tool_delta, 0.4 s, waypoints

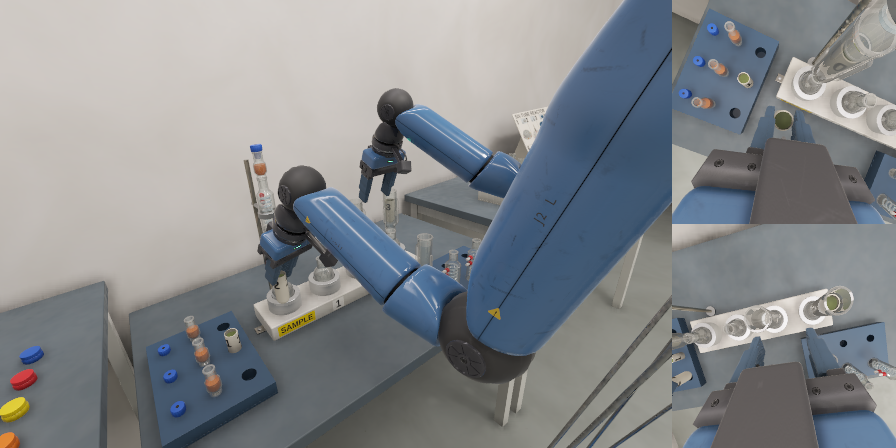R 77 255 795, -20 92 33, 86 0 52, 61. L -148 335 570, -37 86 34, 68 0 73, 27. Camera 533, -4 39 92, 100 9 0

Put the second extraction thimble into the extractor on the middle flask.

R464530511521505454500 L553621438500500500499
